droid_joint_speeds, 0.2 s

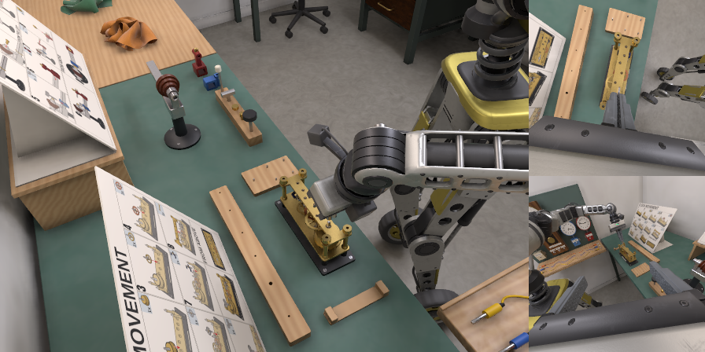R joints 46 44 -19 105 -60 83 -44, 411 -125 1195, -6 93 -35, 100 7 1, 110. L joints 53 84 -59 99 -75 70 -56, 410 386 987, 16 -37 -91, -92 -40 0, 2. Torso joints 475. Base. Camera 505 815 1536, 2 -68 -73, -100 4 -6

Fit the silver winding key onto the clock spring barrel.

[0.00, 0.00, 0.00, 0.00, 0.00, 0.00, 0.00, 0.00, -0.04, 0.00, -0.03, 0.01, -0.01, -0.06, -0.01, 1.00, 0.000, 0.000, 0.000, 0.00]
